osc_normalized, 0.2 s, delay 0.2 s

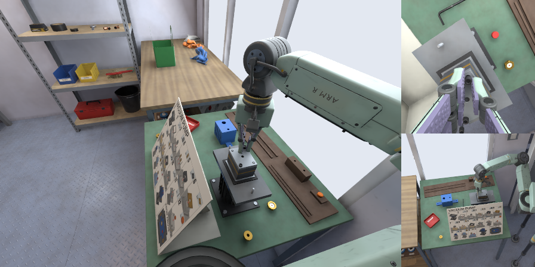R 580 -132 232, -2 0 -100, -29 -96 1, 8. Base. Head 0 42. Camera 239 1 586, 74 0 -67, 0 -100 0

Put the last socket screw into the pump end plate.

[0.020, 0.009, -0.001, -0.001, -0.012, -0.701, 1.00, 0.000, 0.000, 0.000, 0.000, 0.000]
